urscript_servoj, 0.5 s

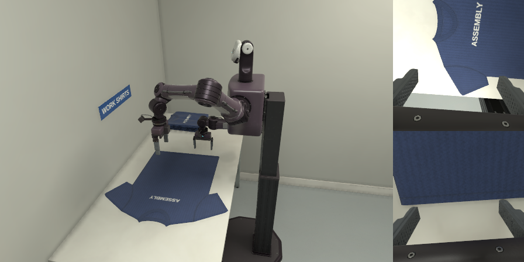R joints -21 0 3 115 -1 -93 -93, 346 -242 882, 2 -2 -100, 100 2 2, 110. L joints -21 130 27 115 -72 33 137, 424 322 1223, 0 0 -100, 0 -100 0, 110. Torso joints 875. Base. Camera -30 1402 1909, 22 -86 -47, -97 -23 -4
servoj([-0.3720, -0.0025, 0.0455, 2.0058, -0.0097, -1.6150, -1.6279]) # right
rq_move(0) # right
servoj([-0.3669, 2.2740, 0.4669, 2.0051, -1.2615, 0.5797, 2.3934]) # left
rq_move(0) # left
set_torso([0.875])
set_base([0.000, 0.000, 0.0000])

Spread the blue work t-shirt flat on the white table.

servoj([-0.3753, -0.0151, 0.0442, 2.0082, -0.0043, -1.6258, -1.6193]) # right
